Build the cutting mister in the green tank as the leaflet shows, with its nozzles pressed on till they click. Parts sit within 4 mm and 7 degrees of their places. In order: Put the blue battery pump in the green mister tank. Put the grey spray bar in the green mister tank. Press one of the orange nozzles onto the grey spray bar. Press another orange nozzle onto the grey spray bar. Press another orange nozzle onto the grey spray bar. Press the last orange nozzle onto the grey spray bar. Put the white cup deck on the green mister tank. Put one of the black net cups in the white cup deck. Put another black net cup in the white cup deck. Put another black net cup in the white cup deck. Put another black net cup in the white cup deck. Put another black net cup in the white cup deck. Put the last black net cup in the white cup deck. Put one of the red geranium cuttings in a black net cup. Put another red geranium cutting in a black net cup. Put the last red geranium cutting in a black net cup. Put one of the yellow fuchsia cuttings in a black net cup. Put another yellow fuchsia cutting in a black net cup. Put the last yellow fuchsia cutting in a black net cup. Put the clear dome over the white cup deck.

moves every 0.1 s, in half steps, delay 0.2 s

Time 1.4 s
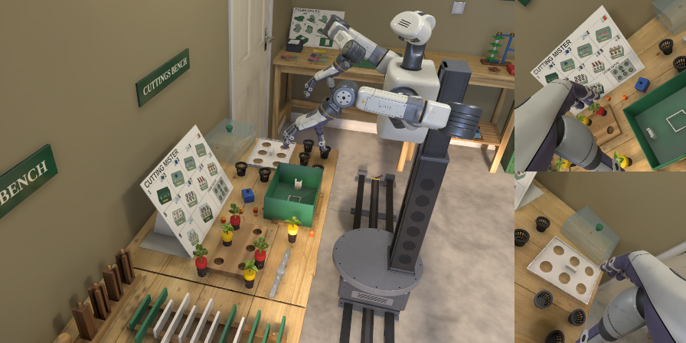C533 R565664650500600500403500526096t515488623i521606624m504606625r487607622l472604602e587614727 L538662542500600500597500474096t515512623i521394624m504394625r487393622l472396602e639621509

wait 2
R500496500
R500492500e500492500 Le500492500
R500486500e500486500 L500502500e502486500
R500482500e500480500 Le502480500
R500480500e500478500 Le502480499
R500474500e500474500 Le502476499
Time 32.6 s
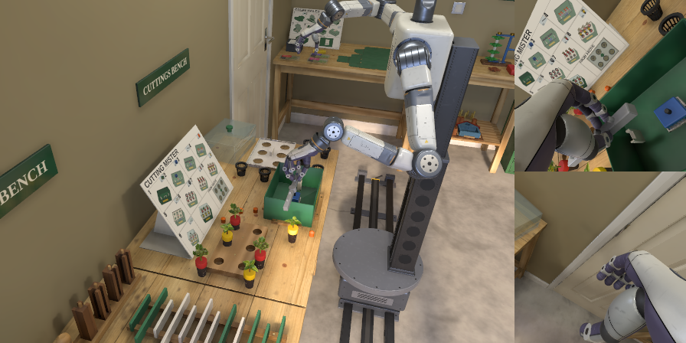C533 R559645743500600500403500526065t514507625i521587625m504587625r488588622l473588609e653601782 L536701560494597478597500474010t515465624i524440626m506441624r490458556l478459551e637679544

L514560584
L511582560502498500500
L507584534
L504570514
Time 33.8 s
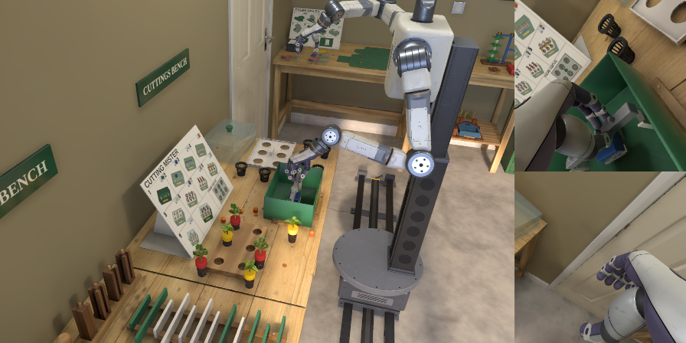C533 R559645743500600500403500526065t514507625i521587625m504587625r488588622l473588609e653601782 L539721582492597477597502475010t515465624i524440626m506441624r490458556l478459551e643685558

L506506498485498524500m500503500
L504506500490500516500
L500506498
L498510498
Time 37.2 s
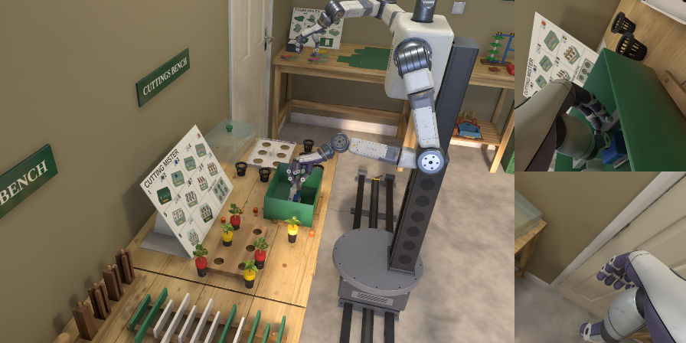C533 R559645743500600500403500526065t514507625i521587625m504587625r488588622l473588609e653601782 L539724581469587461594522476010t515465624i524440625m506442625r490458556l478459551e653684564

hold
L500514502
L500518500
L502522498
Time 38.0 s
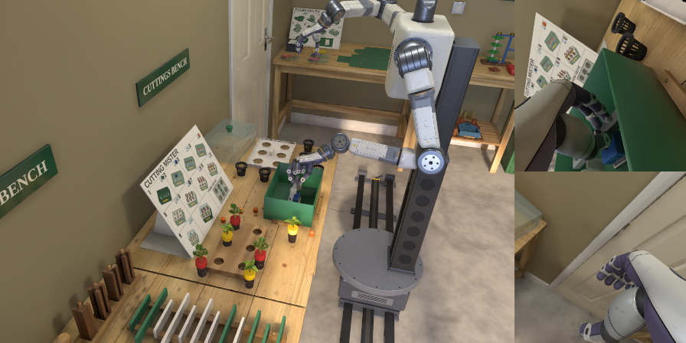C533 R560645743500600500403500526065t514507625i521587625m504587625r488588622l473588609e653601782 L539724582469586461594523476010t515465624i524440625m506442624r490458556l478459551e653684562

hold
L500514498
L502504498
L500494498
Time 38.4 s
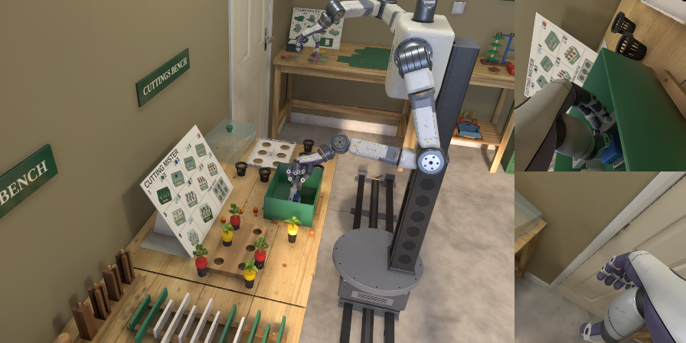C533 R560645743500600500403500526065t514507625i521587625m504587625r488588622l473588609e653601782 L539724582469586461594523476010t514465624i524440626m506441623r490458556l478459551e653684562

L500486500
L500486500
hold
hold
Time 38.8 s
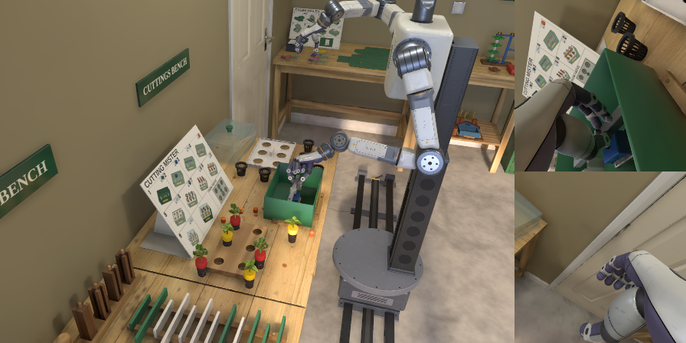C533 R559645743500600500403500526065t514507625i521587625m504587625r488588622l473588609e653601782 L539722581470587461595521476010t515465624i524440626m506441624r490458556l478459551e652684561

hold
hold
L500504500494496500500e496502504
L500508500488494500500e492506510
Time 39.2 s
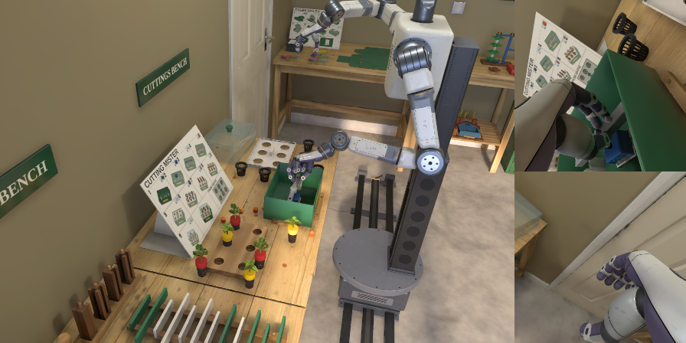C533 R559645743500600500403500526065t514507625i521587625m504587625r488588622l473588609e653601782 L539722581471587461595521476010t515465624i524440626m506441624r490458556l478459551e652684561

L498508502e494506510
L498508502496498500500e496502506
L498512500e496500496
L498518500e492498490
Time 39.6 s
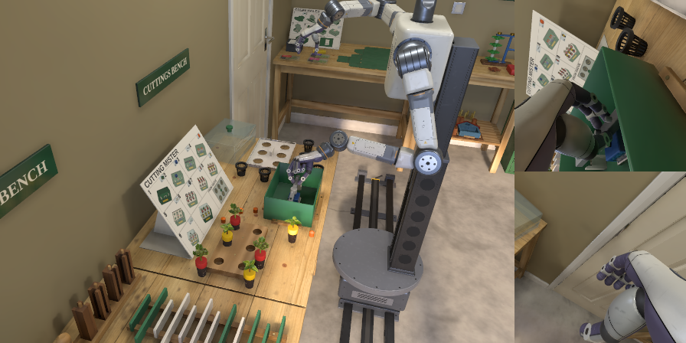C533 R559645743500600500403500526065t514507625i521587625m504587625r488588622l473588609e653601782 L539723581472585456595520478010t515465624i524440626m506441624r490458556l478459551e651685563

L498516498e494498490
L500514496i498509497m500506497e498498494
L502514496
L504514496
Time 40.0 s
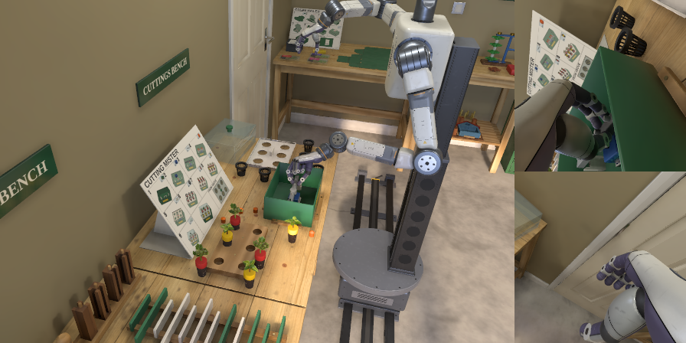C533 R560645743500600500403500526065t514507625i521587625m504587625r488588622l473588609e653601782 L539724581471585455595521478010t514464624i524440626m506441624r490458556l478459551e650684561

hold
L506514498
L504514500
L504514502
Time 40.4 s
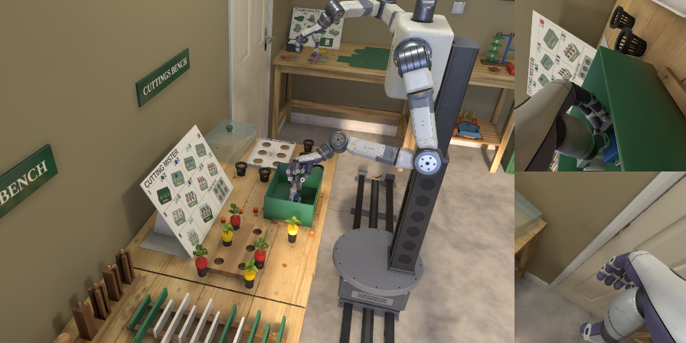C533 R559645743500600500403500526065t514507625i521587625m504587625r488588622l473588609e653601782 L539724581471584455595521477010t514464624i524439626m506440624r490458556l478459551e651684561

L502514502
L500514502
L500518500
L502522498
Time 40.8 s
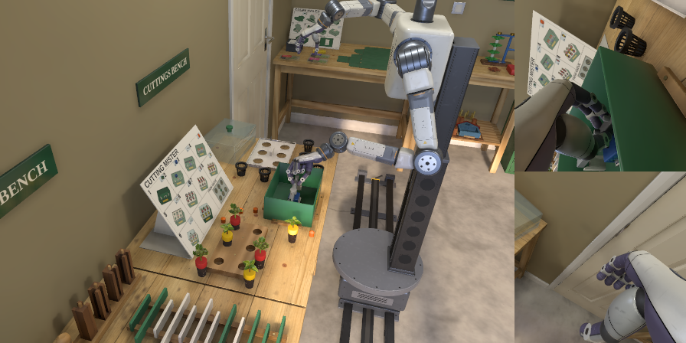C533 R559645743500600500403500526065t514507625i521587625m504587625r488588622l473588609e653601782 L539724582471584455595521478010t514464624i524439626m506440624r490458556l478459551e651684562

L502524496t505489497m499508497
L504526496
L504526496t504489496m500506498
hold
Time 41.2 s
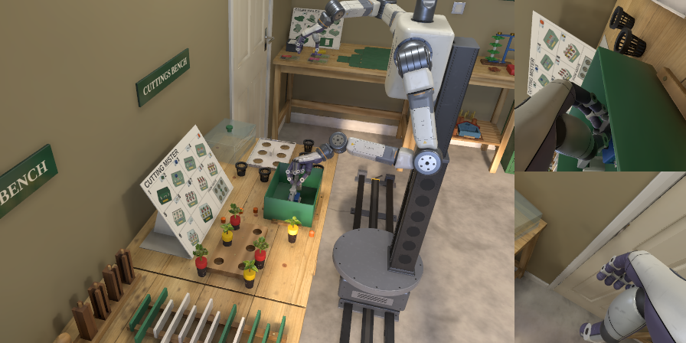C533 R559645743500600500403500526065t514507625i521587625m504587625r488588622l473588609e653601782 L539725582470584455595522477009t512464623i524439626m506440624r490458556l478459551e650684562

hold
hold
hold
L504512496
L504500496
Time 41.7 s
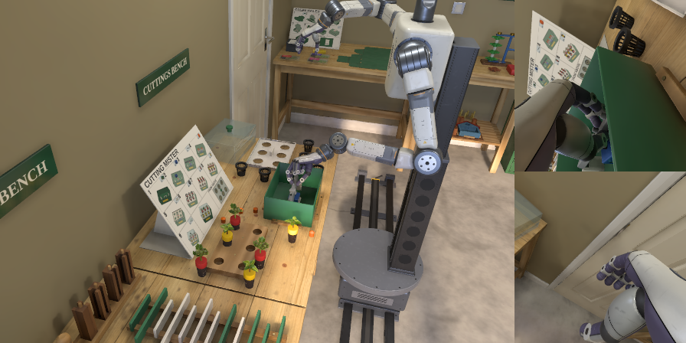C533 R559645743500600500403500526065t514507625i521587625m504587625r488588622l473588609e653601782 L539725582470584455595522478009t511462622i524438626m506438625r490458556l478459551e650685562

L502492496
L502484498
L502484500
Lt502488496i498509497m499505498
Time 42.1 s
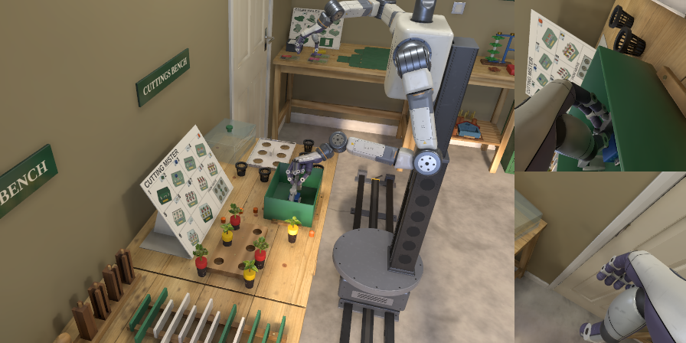C533 R559645743500600500403500526065t514507625i521587625m504587625r488588622l473588609e653601782 L539724581472585455595520478009t513463623i524439626m507440625r490458556l478459551e651684561

hold
hold
hold
L500504500496498510500
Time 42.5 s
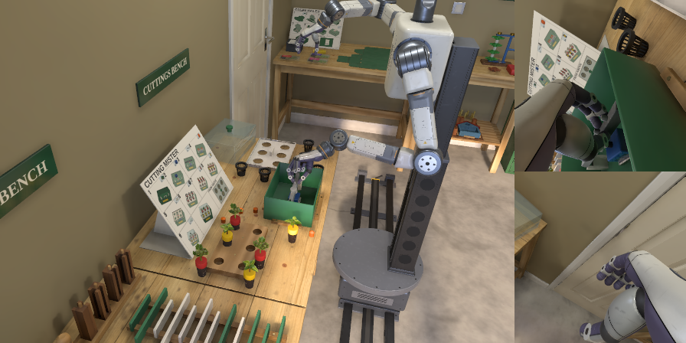C533 R559645743500600500403500526065t514507625i521587625m504587625r488588622l473588609e653601782 L539722581472585455595520478009t512464623i524439626m506440625r490458556l478459551e650684561

L500506500492498520500e520498512
L502510502489498526500e520496504
L500508502489498528500e512494496
L500510500489498528500e510496500
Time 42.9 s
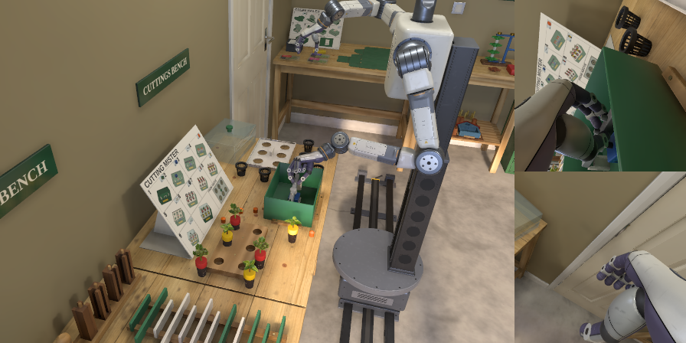C533 R559645743500600500403500526065t514507625i521587625m504587625r488588622l473588609e653601782 L539723581464579451593529478009t512463623i524439626m506440625r490458556l478459551e653684562

L500510500491498524500e510500510
L502512502494498516500
L500514502
L498518502e492502496
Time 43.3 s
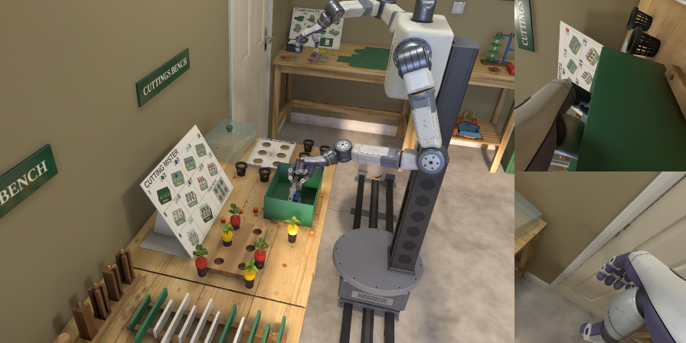C533 R559645743500600500403500526065t514507625i521587625m504587625r488588622l473588609e653601782 L538725581452570447588542477009t512463623i524439626m506440625r490458556l478459551e655684564

L498524500e486500488
L498524498
L498522496
L500520496t507491498i499510497m500508497
